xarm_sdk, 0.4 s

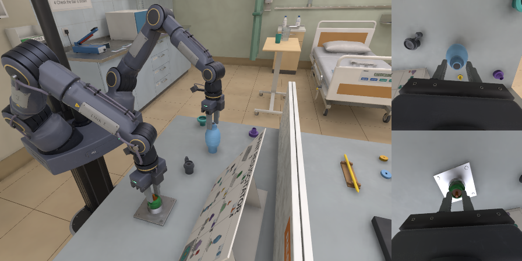R 542 -87 70, 0 0 -100, -6 100 0, 24. L 522 295 146, 0 -1 -100, -6 100 -1, 47. Base. Camera 967 -387 625, -53 66 -53, 80 60 -3
right.set_servo_cartesian([542.3, -86.9, 69.9, -179.8, 0.2, -176.4])
right.set_gripper_position(186)
left.set_servo_cartesian([521.8, 294.9, 146.1, -179.6, 0.0, -176.8])
left.set_gripper_position(361)
base.move(0.0, 0.0, 0.0)

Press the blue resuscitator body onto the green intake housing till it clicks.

right.set_servo_cartesian([538.3, -91.8, 93.5, -179.8, 0.2, -176.4])
left.set_servo_cartesian([521.1, 294.9, 146.0, -179.6, -0.1, -176.4])
left.set_gripper_position(52)
base.move(-0.1, 0.1, 0.0)
